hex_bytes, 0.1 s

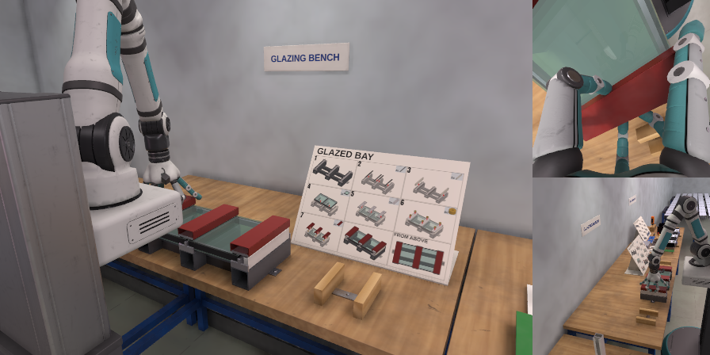R -308 415 1044, 3 100 -2, -85 4 53, 54, tips 0 -35 138, 106 -35 135, 18 30 138, -18 30 138, -106 -35 135. Base. Camera 512, -1 30 96, 100 2 0

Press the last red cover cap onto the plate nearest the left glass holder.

800800800800800800A9B8007D881480080080080D8218137ED8218137F38007F9800800800
